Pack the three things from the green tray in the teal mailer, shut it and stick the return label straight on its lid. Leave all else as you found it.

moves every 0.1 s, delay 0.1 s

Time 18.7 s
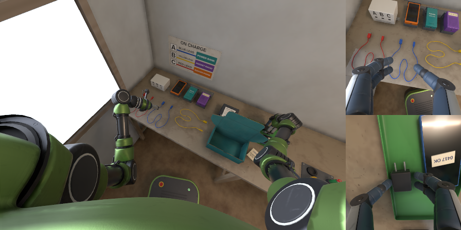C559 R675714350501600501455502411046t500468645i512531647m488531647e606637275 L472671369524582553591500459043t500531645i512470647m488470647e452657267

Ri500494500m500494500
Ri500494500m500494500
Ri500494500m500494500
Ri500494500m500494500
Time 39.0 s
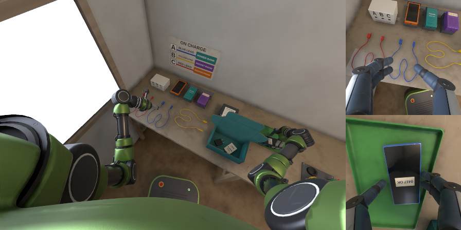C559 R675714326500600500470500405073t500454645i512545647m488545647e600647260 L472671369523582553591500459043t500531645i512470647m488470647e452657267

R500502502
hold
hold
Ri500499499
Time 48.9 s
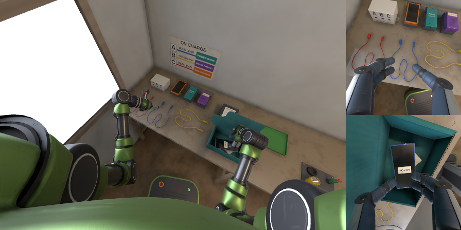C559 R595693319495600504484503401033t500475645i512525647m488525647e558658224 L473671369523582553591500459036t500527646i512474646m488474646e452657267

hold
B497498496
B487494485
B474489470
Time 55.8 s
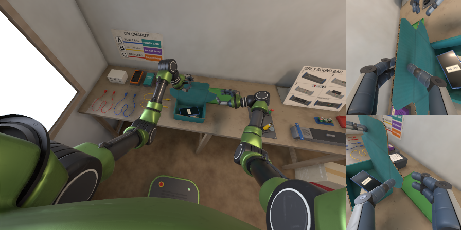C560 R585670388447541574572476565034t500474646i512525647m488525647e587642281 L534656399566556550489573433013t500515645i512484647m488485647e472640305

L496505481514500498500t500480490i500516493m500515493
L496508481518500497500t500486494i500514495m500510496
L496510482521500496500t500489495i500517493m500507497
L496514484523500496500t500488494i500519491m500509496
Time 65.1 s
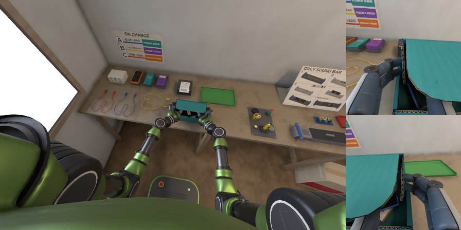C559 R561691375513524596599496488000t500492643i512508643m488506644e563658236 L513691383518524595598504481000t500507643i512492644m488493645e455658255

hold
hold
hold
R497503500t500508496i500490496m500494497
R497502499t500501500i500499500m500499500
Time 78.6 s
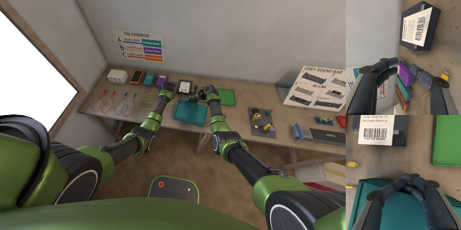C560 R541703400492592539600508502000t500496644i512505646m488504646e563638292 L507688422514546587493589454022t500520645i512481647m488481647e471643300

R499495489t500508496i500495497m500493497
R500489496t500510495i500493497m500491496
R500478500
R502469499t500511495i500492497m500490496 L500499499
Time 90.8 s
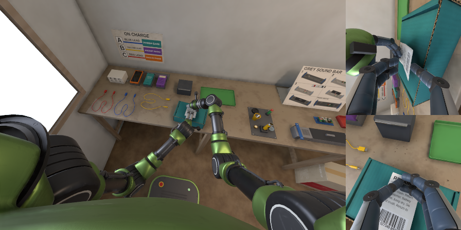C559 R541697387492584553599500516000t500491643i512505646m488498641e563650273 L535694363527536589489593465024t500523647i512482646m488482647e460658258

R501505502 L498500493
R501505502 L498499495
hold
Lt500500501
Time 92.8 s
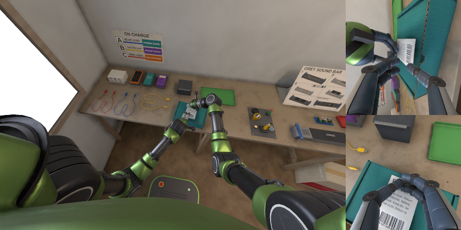C559 R541697388492584553599500515000t500491643i512505646m488500642e563650274 L525693363539546580477589460010t500514646i512486647m488487647e457658256

R499504491 L462497525487529510500t500494500i500506500m500506500
R499504490499499500500 L469499532487530510500t500494500i500507500m500506500
R499504490t500509496i500494497m500500501 L477504530488526509500t500495499i500506499m500505499
R498504488t500517490i500487493m500493497 L484507523491519506500i500503499m500503499
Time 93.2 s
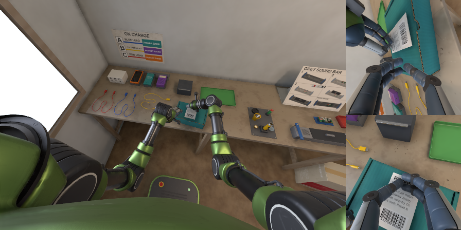C559 R541697386491584553599500516000t500493642i512504645m488502643e563651272 L514694372557562554453578459000t500507646i512493647m488494647e460657269

R496504480t500520487i500484491m500489494 L491511512494510504500t500494497i500505498m500505498
R492504470t500512493i500490495m500493497 L496513504t500492496i500506497m500507497
R490504464t500504498i500496498m500498500 L499510500500501501500t500491496i500507497m500507497
R490504462t500498502i500502501m500504503 Lt500498499i500501499m500502499
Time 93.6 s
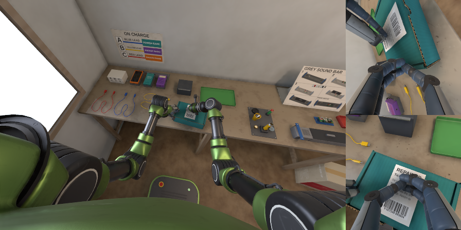C560 R539697379491584553599500516000t500497639i512501643m488501642e563652267 L512698374559567545447575459000t500504644i512496646m488496646e461655274

R491504462t500494504i500505503m500507505 Lt500499500m500501500
R494504466t500495503 Li500501500
R506504474i500503501
R517505486t500504499i500498499m500500501
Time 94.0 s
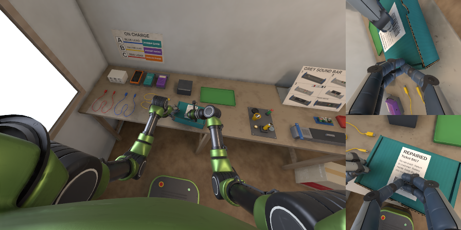C559 R537697368491584553599500516000t500492643i512505646m488504644e562656256 L512698375559566546447575460000t500503644i512494646m488495647e461655275

R521504503t500515493i500490495m500492497 Lm500503499
R518503519t500523486i500484491m500487493
R514502530t500516491i500489494m500493497
R511501534t500508496i500496498m500499500
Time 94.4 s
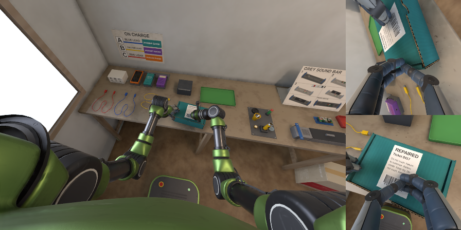C559 R543698371491584553599500516000t500497641i512501644m488499641e564655259 L512698375559566546447575460000t500503644i512494646m488495647e461655275

R507501532t500501500i500501501m500504503
R502501527t500491504i500503503m500510506
R489502517t500491503m500510506
R476503508
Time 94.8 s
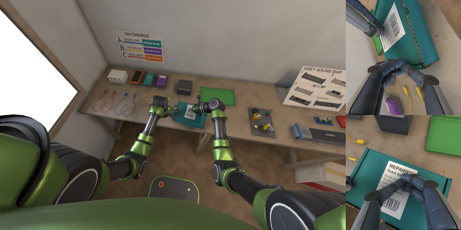C559 R544697380491585553599500516000t500492643i512504646m488501643e564653267 L512698375559566546447575460000t500503644i512494646m488495647e461655275

R469504498t500496501
R469505491m500509503
R475507480t500495500
R481508471t500505496i500493496m500494497
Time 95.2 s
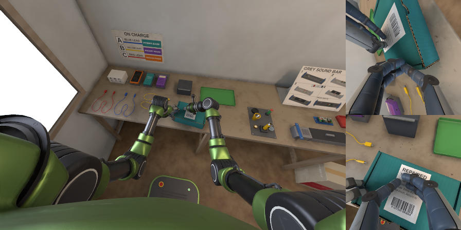C559 R534696379492584553599499516006t500486645i512505647m488514647e561653266 L512698375559567546447575460000t500503644i512494646m488495647e461655275

R486508464t500516491i500486492m500483493
R489507464t500523488i500482490m500479491
R493504474t500517491m500486494
Rt500508496i500491496m500495499
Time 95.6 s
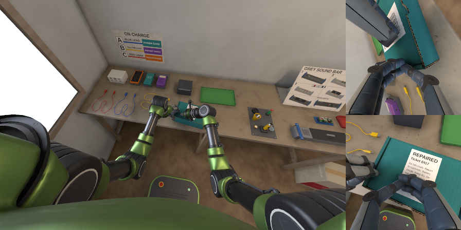C559 R530698369492584553599500516000t500495640i512498643m488500641e561655258 L512698375559566546447575460000t500503644i512494646m488495647e461655275

Rt500501500i500496499m500501502
Rt500495502i500501501m500505503
Rt500491503i500505502m500509504
Rt500493503
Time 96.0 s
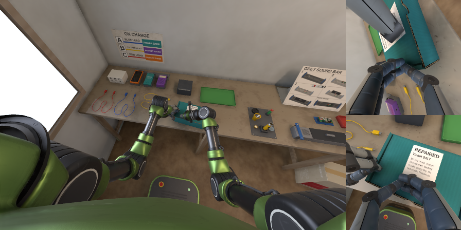C559 R530698367491584553599500516000t500492641i512499644m488501642e561656255 L512698375559566546447575460000t500503644i512494646m488495647e461655275

R501496498t500494503i500506502m500510504 L500494499t500502500i500500499m500501499
R502485498t500491502i500513502m500517505 L499482499t500512501i500491500m500491500
R510477491t500486502i500522502m500523504 L489470499t500522501i500481500m500481500
R523475479502501500500t500485501i500522501m500520502 L473462499t500523501i500479501m500478500
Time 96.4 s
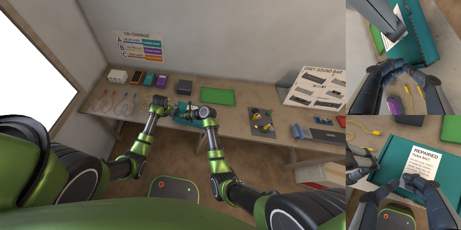C559 R530695366491585553599500516012t500482645i512509647m488513646e561656254 L511695375559567546447575460001t500510645i512490646m488491646e461655274

R535478466503502500500t500490500m500512500 L459458496m500484500
R541481459503503500500t500496500 L452455494
R544482457503503500500i500503499 L461462494
R545483458503503500500 L477477496
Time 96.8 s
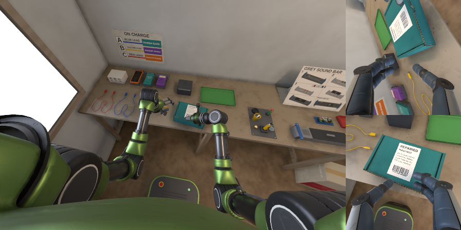C559 R544687354492583556599500514041t500470645i512528647m488528647e563658240 L496679373559566546447575460040t500529645i512472647m488472647e458656274

R545483459503503500500
R545483459503503499500t500501500
R545483458502503499500 L500499500
R545483457502503499500
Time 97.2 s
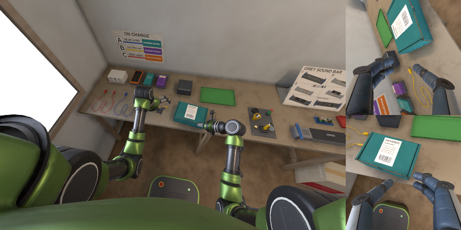C559 R558681341494581559599500511041t500470645i512528646m488528647e562658230 L494676373559566546447575460040t500529645i512472647m488472647e457656274

R537486465502502500500
R522492479
hold
hold
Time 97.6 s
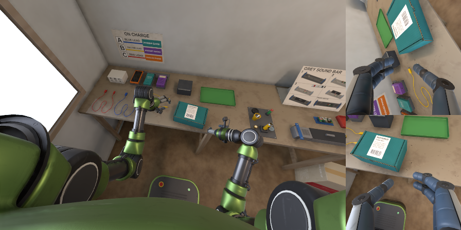C559 R570677331495579561600500509040t500471645i512528646m488528647e558657223 L494676374559566546447575460040t500529645i512472647m488472647e457656275

hold
hold
hold
hold
L500499498
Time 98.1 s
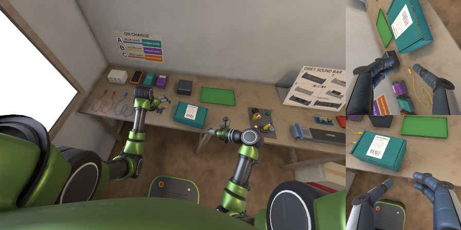C559 R570677331495579561600499508040t500471645i512528646m488528647e558657222 L494676373559566546447575460040t500529645i512472647m488472647e457656275

hold
hold
hold
hold
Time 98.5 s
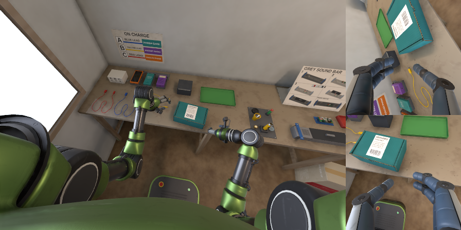C559 R570677331495579561600499508040t500471645i512528646m488528647e558657222 L494676373559566546447575460040t500529645i512472647m488472647e457656274

hold
hold
hold
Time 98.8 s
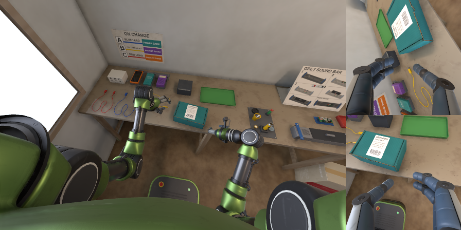C559 R570677331495579561600499508040t500471645i512528646m488528647e558657222 L494676373559566546447575460040t500529645i512472647m488472647e457656274

hold
hold
hold
hold
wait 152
done
